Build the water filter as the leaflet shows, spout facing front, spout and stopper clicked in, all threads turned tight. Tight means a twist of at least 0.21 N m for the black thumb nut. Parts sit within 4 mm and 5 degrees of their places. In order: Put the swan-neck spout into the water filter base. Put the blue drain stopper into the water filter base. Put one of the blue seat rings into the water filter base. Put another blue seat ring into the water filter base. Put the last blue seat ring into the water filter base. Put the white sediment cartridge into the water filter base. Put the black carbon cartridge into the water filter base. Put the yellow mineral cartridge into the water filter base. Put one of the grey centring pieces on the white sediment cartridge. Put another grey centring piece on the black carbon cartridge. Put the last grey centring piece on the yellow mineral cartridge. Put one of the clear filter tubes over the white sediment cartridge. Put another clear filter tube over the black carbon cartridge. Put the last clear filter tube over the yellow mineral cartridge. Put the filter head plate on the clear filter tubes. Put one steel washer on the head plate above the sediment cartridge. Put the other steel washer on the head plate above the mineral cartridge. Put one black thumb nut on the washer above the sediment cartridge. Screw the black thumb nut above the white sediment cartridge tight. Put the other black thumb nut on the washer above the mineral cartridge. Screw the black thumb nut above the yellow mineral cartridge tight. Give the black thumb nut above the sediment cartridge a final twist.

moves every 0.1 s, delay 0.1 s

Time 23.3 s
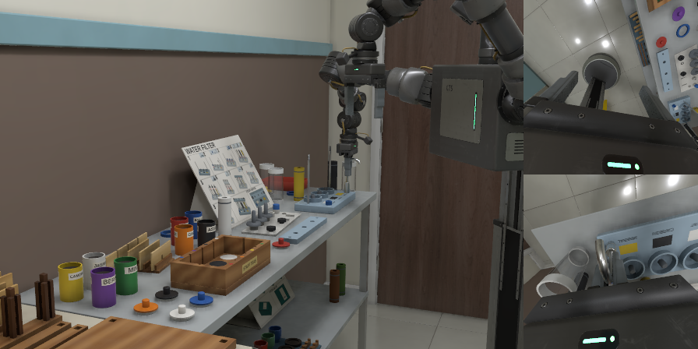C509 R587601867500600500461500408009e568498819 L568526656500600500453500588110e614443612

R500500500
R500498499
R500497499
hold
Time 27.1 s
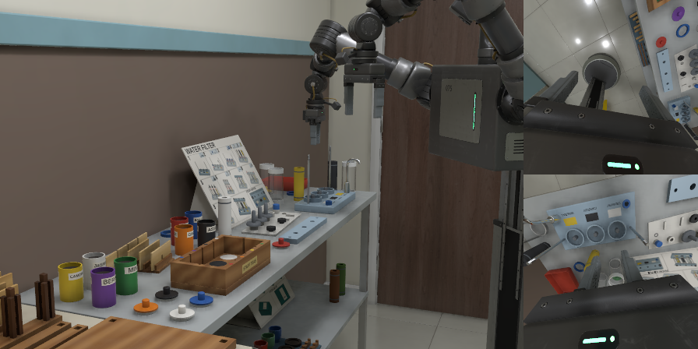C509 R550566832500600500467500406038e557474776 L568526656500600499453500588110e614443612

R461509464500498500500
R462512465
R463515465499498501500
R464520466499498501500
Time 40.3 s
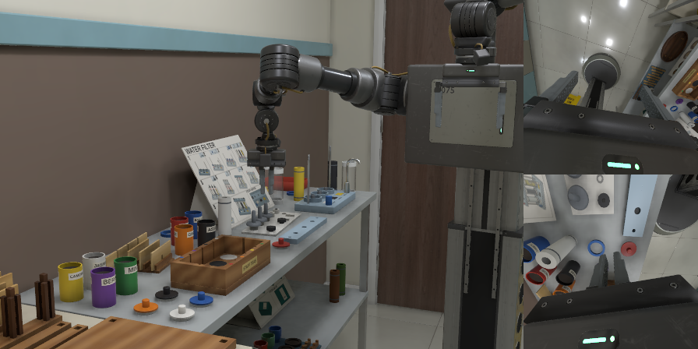C509 R506589712500600500600500491012e515495661 L614527583500600500404500529110e676443584

B508501544
B506501535
R500500502 L499499502 B505501525
B503500514
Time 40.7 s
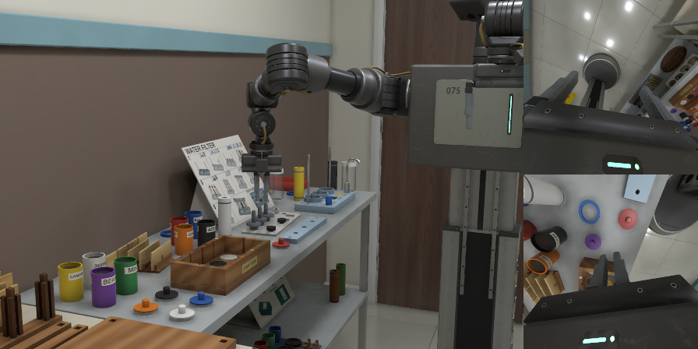C509 R503588690500600500600500503012e519495639 L627526576500600500401500517110e689443585

R500500503
L499500501
hold
R500500500
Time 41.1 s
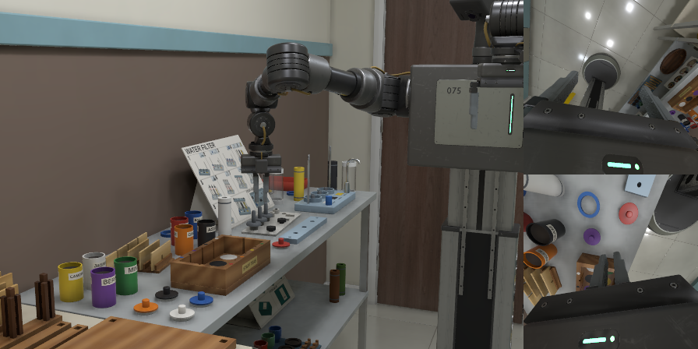C509 R503589688500600500600500505012e519495635 L627526575500600500401500516110e691443585

hold
hold
hold
hold
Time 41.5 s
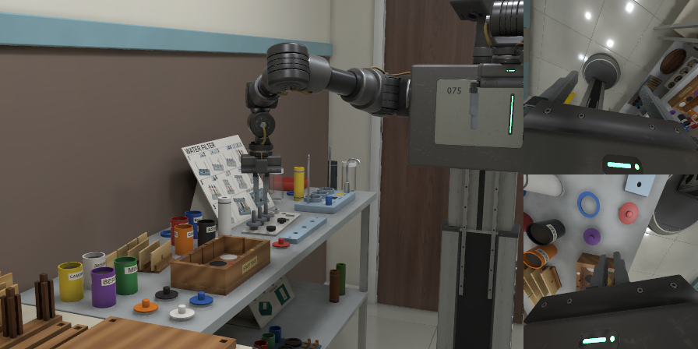C509 R503589688500600500600500505012e519495635 L628526575500600500401500516110e691443585

R498502505e496498505
R495504511500499500500e490495514
R491508518500498500500e484495522
R488511525500497500500e480502526
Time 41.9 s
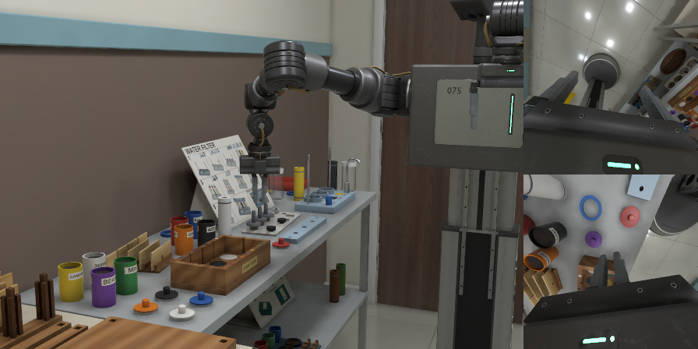C509 R501590691500600500600500506012e517494638 L628526575500600500401500516110e691443585

R485517531500497500500
R483523535500496500500
R485531531500496500500
R489538524500496500500
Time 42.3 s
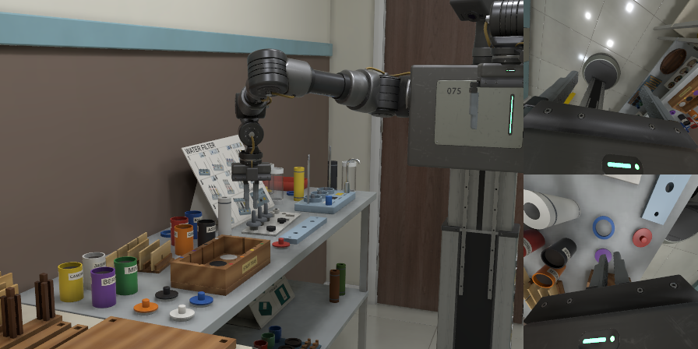C509 R495598704500600500599500511012e507499650 L628526575500600500401500516110e691443585

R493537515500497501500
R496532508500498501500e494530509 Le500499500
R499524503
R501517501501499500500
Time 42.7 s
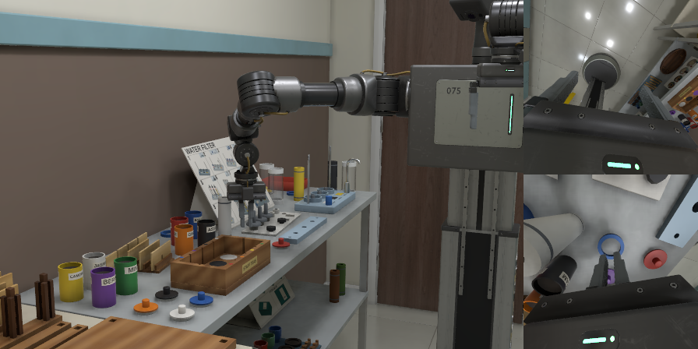C509 R492614710500600499599500515012e501512659 L627526575500600500401500516110e691443585

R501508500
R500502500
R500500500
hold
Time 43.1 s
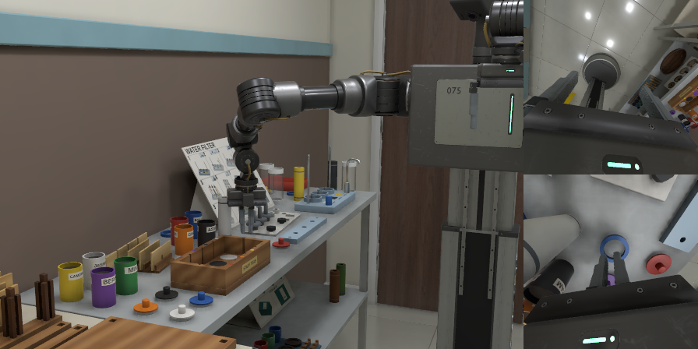C509 R492617710500600500599500516012e501516659 L628526575500600500401500516110e691443585

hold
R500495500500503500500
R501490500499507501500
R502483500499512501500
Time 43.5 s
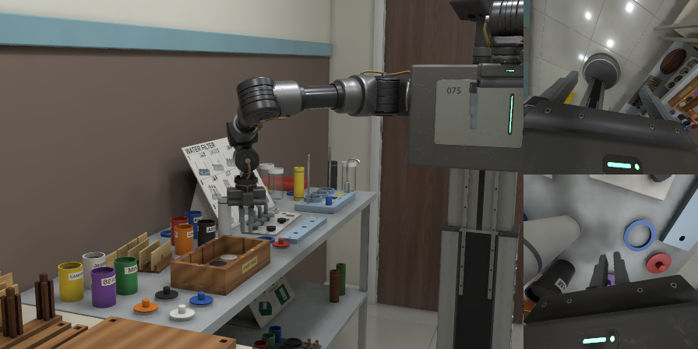C509 R492616710500600500599500513012e501516659 L627526575500600500401500516110e691443585

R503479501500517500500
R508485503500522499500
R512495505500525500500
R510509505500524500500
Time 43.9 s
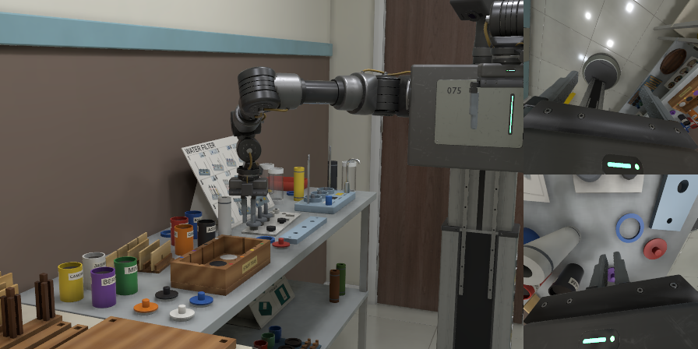C509 R494609711500600500599500485012e502510659 L628526575500600500401500516110e691443585

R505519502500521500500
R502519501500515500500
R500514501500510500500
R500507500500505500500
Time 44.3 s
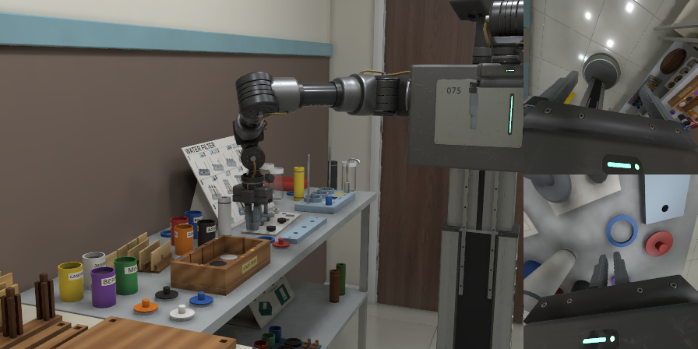C509 R496616712500600500591500459012e500513661 L627526575500600500401500516110e691443585

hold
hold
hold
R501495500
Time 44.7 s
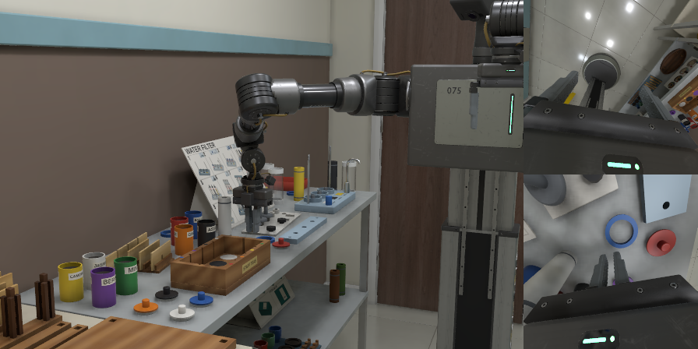C509 R496617712500600500590500456012e500514661 L628526575500600500401500516110e691443585

R503489501
R509485504
R516486506
R521497509
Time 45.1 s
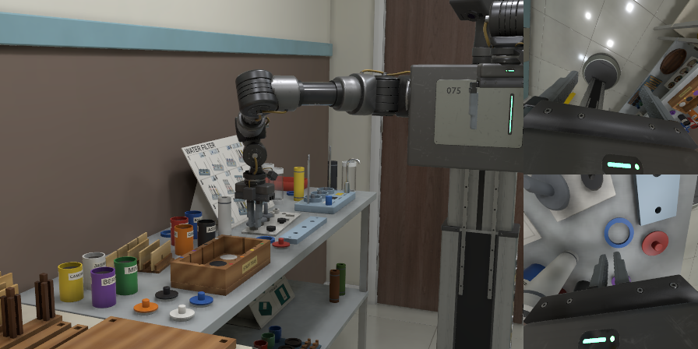C509 R499612713500600500590500456012e500512661 L627526575500600500401501516110e691443585

R520509509
R513514507
R505513503
R502507500
